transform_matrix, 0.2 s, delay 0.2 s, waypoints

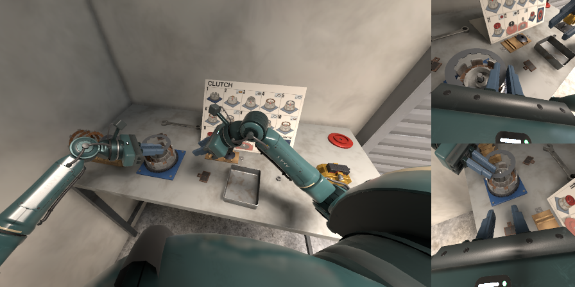R 464 -96 166, 50 58 -65, 76 -65 1, 33. L 549 40 124, 21 -85 -48, -97 -22 -3, 14. Base. Head -19 44. Camera 107 -27 534, 68 -24 -69, -33 -94 0
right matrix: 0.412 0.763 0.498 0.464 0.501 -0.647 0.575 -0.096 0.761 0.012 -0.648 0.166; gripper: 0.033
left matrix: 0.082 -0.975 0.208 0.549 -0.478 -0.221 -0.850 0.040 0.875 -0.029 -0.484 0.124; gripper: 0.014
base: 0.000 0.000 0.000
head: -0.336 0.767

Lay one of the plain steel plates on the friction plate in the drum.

right matrix: 0.412 0.763 0.498 0.464 0.501 -0.647 0.575 -0.095 0.761 0.012 -0.648 0.167
left matrix: 0.108 -0.967 0.232 0.549 -0.395 -0.256 -0.882 0.039 0.912 0.004 -0.410 0.112; gripper: 0.000
head: -0.335 0.766
